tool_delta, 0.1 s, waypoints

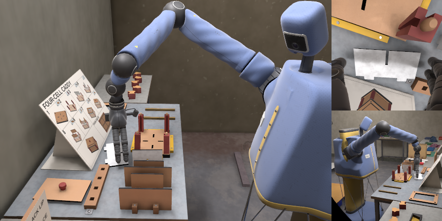R -189 629 999, 0 100 0, 25 0 -97, 152, tips 0 -101 172, 15 99 173, -15 99 173. Base. Camera 671, 0 42 91, 100 -1 0

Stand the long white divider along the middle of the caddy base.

R501500521499499499500t500500500i500500500m500500500 B500501500
